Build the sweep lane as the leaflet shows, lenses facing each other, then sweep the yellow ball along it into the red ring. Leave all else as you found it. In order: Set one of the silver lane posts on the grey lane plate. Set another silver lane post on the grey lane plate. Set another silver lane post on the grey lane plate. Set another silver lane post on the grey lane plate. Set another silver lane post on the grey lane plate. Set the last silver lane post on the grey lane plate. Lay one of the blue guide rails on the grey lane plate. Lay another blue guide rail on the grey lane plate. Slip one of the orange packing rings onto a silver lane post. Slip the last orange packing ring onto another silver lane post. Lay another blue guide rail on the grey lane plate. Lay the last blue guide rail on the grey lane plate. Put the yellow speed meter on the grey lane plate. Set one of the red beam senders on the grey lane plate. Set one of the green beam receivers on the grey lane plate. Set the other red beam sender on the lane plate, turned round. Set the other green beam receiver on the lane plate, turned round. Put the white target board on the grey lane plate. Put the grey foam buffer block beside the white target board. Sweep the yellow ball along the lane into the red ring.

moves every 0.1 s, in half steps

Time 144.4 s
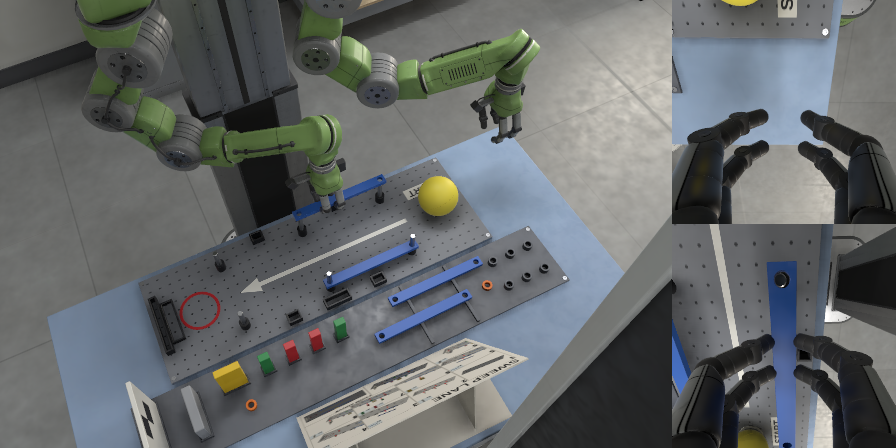C559 R482808455499600500459499591018t518484646i518517646m482517646r482484646e406755462 L588796497499600500460500592031t518524647i518476646m482476646r482523646e514755502

R498502499
R499504497
R499504497
R498504499
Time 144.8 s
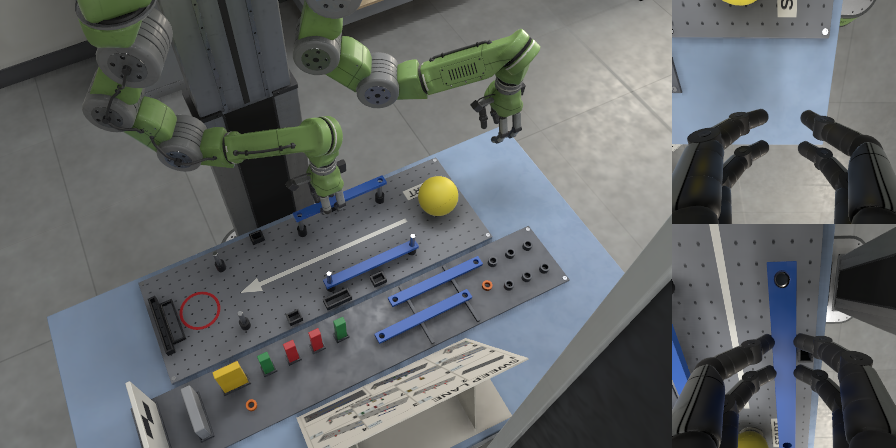C559 R482809455499600501459499591018t518484646i518517646m482517646r482484646e406756462 L588797497499600500460500592031t518524647i518476646m482476646r482523646e514755502

R497504501
R497506501
R497508501
R498508499
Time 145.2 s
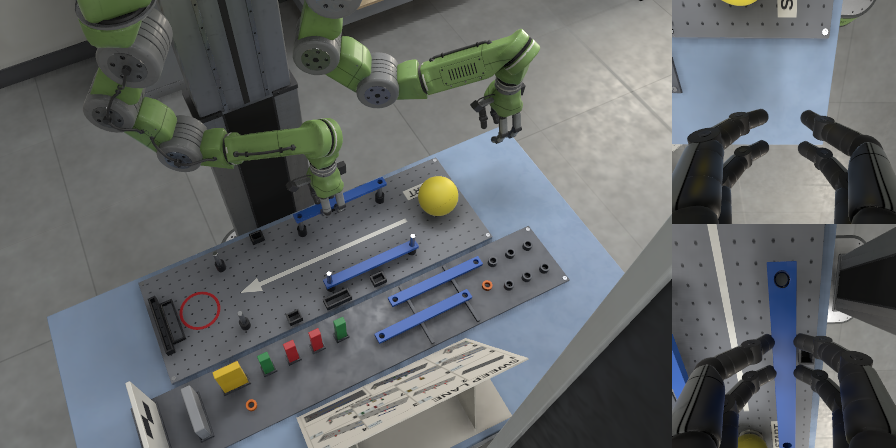C559 R482810455499600500459499591018t518484646i518517646m482517646r482484646e406756462 L588796497499600500460500592031t518524647i518476646m482476646r482523646e514755502

R498506499
hold
hold
hold
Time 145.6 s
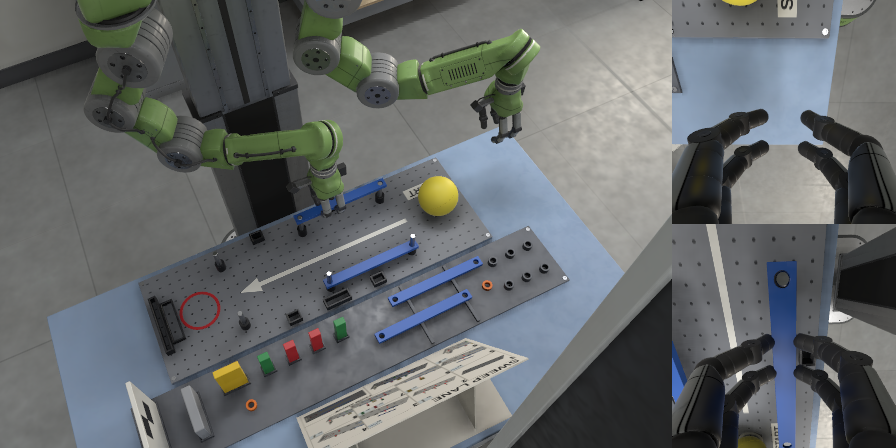C559 R482811455499600500459499591018t518484646i518517646m482517646r482484646e406757462 L588797497499600500460500592031t518524647i518476646m482476646r482523646e514755502

R497512501
R497526501
R497532501
R497532501
